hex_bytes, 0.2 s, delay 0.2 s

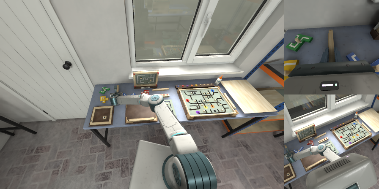R -245 806 679, -12 56 82, 99 1 14, 17. Base. Camera 827, 0 78 63, 100 0 0

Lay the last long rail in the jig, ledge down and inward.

8AA80778280C8007F6FFF800800800
